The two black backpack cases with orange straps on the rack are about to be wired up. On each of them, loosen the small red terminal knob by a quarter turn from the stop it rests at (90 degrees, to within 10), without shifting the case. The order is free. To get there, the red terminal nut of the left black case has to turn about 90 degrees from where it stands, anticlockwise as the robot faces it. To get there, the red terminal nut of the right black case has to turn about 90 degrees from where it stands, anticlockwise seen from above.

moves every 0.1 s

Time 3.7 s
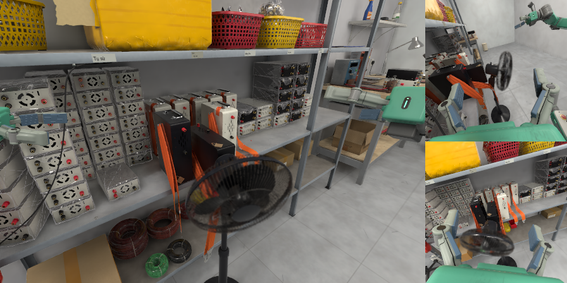C525 R566529351455515588584542536116e658549260 L424538345592517535537496407116e376489250

R499498499 L499499499
B501499503
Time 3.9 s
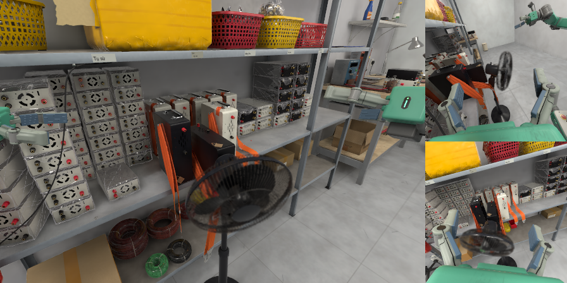C525 R566529351455515588584542536116e658549260 L424538345592517535536496407116e376489250

L499499498 B503496511
B506492523
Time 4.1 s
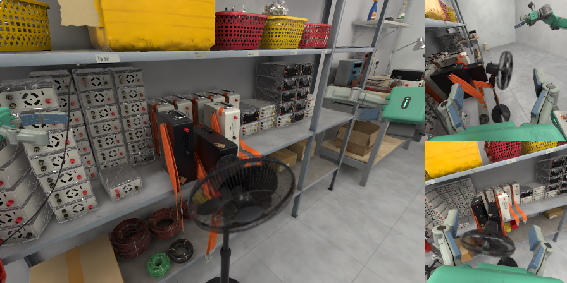C525 R566528351455515588584542536116e658549259 L424538345592517535536495407116e376489251

B509488535
B512484547
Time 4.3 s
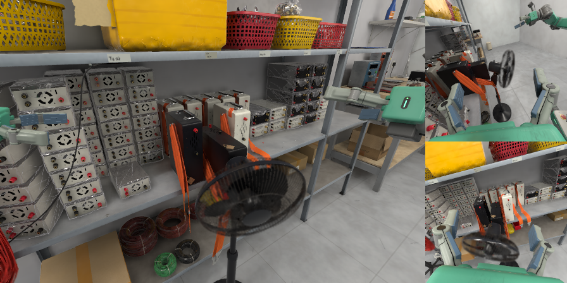C525 R566528351455515588584541536116e658549257 L424538345592517535537495407116e377489251

B515481556
B517478564
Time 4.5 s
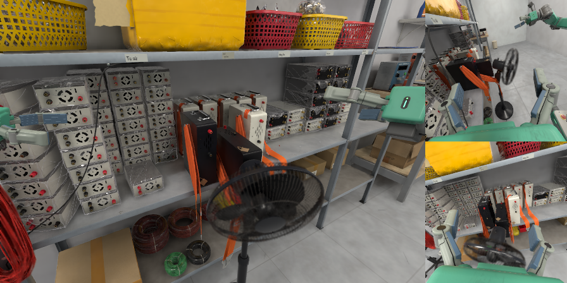C525 R566528351455515588584541536116e658549256 L424538345592517535537495407116e376489252

B519477571
B521475577
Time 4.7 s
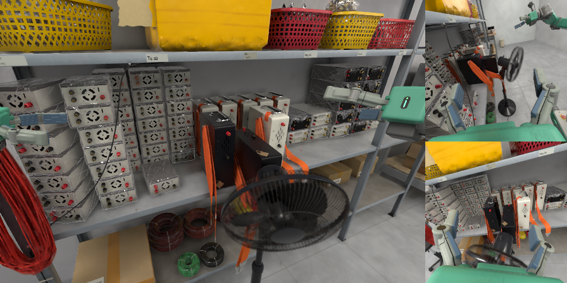C525 R566529351455515588584542536116e658549255 L424538345592517535537495407116e376489252

B522474581
B522473582
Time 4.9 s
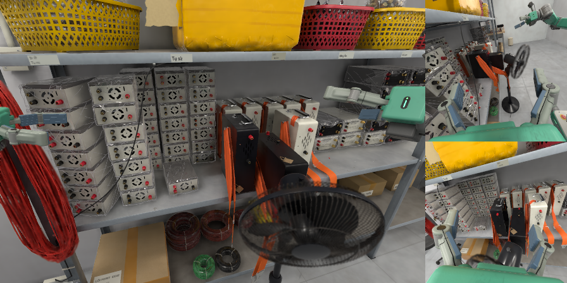C525 R566529351455515588584542536116e658548255 L423538345592517535537495407116e376489252

B522474581
B522475580
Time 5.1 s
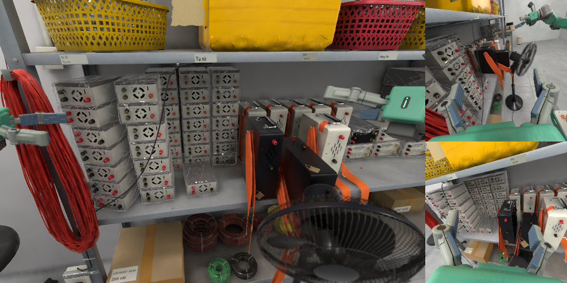C525 R566529351455515588583542536116e657549255 L423538345592518535537496407116e375489252

B520476576
R498498498 L498499499 B518477569
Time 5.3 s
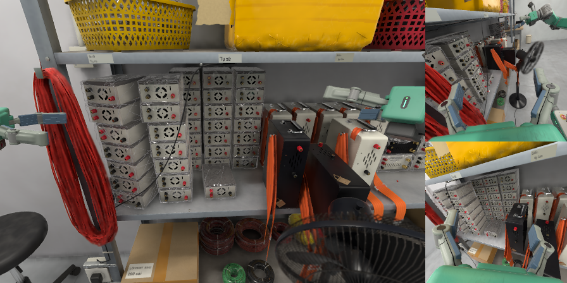C525 R565529351455515588584542536116e657548255 L423538345592518535537495407116e375489251

B516479562
B514482553
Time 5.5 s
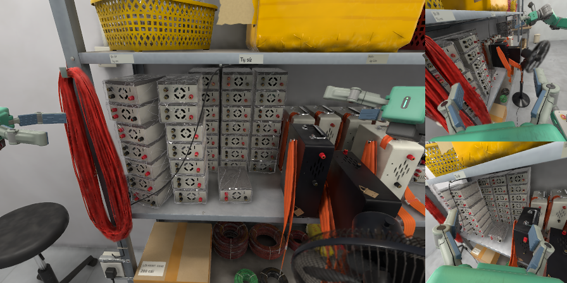C525 R565529350455515588584542536116e657548257 L423538345592517535537495407116e375489251

B511486543
B509489533
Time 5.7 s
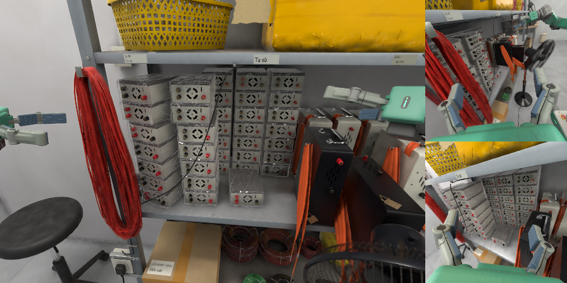C525 R565529350455515588584542536116e657548258 L423538344592518535537495407116e375489250

B506493521
hold
